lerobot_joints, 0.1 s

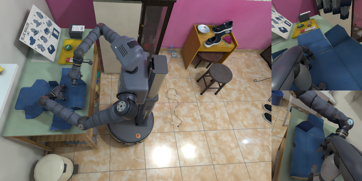R joints 76 52 -79 122 82 -53 3, 438 -72 115, 1 8 -100, 38 92 8, 22, tips 17 21 106, 17 73 108, 6 43 74, -10 40 66, -21 39 60. L joints 53 8 -40 58 87 -87 -48, 542 -21 18, -36 -21 -91, -9 98 -19, 47, tips 14 -2 114, 14 -85 118, 6 -44 74, -10 -40 66, -21 -39 59. Torso joints 605. Base. Camera 88 562 1184, -8 -47 -88, -100 1 8
{"right_j1.pos": 76.5, "right_j2.pos": 51.6, "right_j3.pos": -79.0, "right_j4.pos": 122.3, "right_j5.pos": 82.5, "right_j6.pos": -53.5, "right_j7.pos": 2.8, "right_grip.pos": 23, "right_thumb_x.pos": 16.6, "right_thumb_y.pos": 21.0, "right_thumb_z.pos": 106.3, "right_index_x.pos": 16.8, "right_index_y.pos": 72.7, "right_index_z.pos": 107.5, "right_middle_x.pos": 6.5, "right_middle_y.pos": 43.4, "right_middle_z.pos": 74.1, "right_ring_x.pos": -9.7, "right_ring_y.pos": 40.3, "right_ring_z.pos": 65.7, "right_little_x.pos": -21.2, "right_little_y.pos": 39.1, "right_little_z.pos": 59.5, "left_j1.pos": 52.7, "left_j2.pos": 7.9, "left_j3.pos": -40.0, "left_j4.pos": 57.9, "left_j5.pos": 86.6, "left_j6.pos": -86.7, "left_j7.pos": -48.4, "left_grip.pos": 49, "left_thumb_x.pos": 14.1, "left_thumb_y.pos": -1.9, "left_thumb_z.pos": 114.1, "left_index_x.pos": 14.5, "left_index_y.pos": -85.2, "left_index_z.pos": 118.0, "left_middle_x.pos": 6.5, "left_middle_y.pos": -43.5, "left_middle_z.pos": 74.3, "left_ring_x.pos": -10.2, "left_ring_y.pos": -40.0, "left_ring_z.pos": 66.3, "left_little_x.pos": -20.9, "left_little_y.pos": -39.2, "left_little_z.pos": 59.4, "t1.pos": 604.7, "forward.pos": 0.0, "left.pos": 0.0, "turn_left.pos": 0.0}

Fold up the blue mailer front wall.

{"right_j1.pos": 75.3, "right_j2.pos": 49.8, "right_j3.pos": -79.1, "right_j4.pos": 128.6, "right_j5.pos": 62.8, "right_j6.pos": -54.9, "right_j7.pos": 28.4, "right_grip.pos": 27, "right_thumb_x.pos": 16.5, "right_thumb_y.pos": 18.5, "right_thumb_z.pos": 106.2, "right_index_x.pos": 16.7, "right_index_y.pos": 75.2, "right_index_z.pos": 107.5, "right_middle_x.pos": 6.5, "right_middle_y.pos": 43.4, "right_middle_z.pos": 74.2, "right_ring_x.pos": -9.7, "right_ring_y.pos": 40.4, "right_ring_z.pos": 65.4, "right_little_x.pos": -20.8, "right_little_y.pos": 38.8, "right_little_z.pos": 59.7, "left_j1.pos": 52.4, "left_j2.pos": 7.5, "left_j3.pos": -39.7, "left_j4.pos": 55.9, "left_j5.pos": 87.0, "left_j6.pos": -86.5, "left_j7.pos": -50.8, "left_grip.pos": 51, "left_thumb_x.pos": 4.2, "left_thumb_y.pos": -0.1, "left_thumb_z.pos": 113.6, "left_index_x.pos": 14.5, "left_index_y.pos": -85.2, "left_index_z.pos": 118.0, "left_middle_x.pos": 6.5, "left_middle_y.pos": -43.5, "left_middle_z.pos": 74.4, "left_ring_x.pos": -10.3, "left_ring_y.pos": -40.0, "left_ring_z.pos": 66.4, "left_little_x.pos": -20.4, "left_little_y.pos": -39.1, "left_little_z.pos": 59.3, "t1.pos": 604.1, "forward.pos": 0.0, "left.pos": 0.0, "turn_left.pos": 0.0}
